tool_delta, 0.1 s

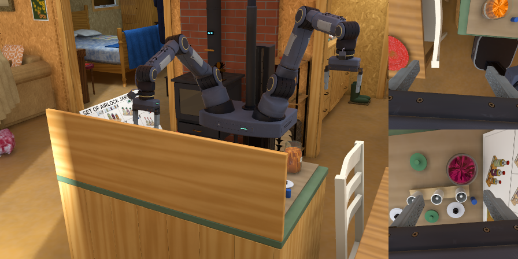R -223 580 1602, -7 99 -12, -85 0 52, 98. L 574 428 1566, 0 100 0, -85 0 52, 110. Base. Camera 783, -1 35 94, 100 3 0

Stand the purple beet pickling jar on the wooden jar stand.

R530517529500503500500 L500500500 B500500500
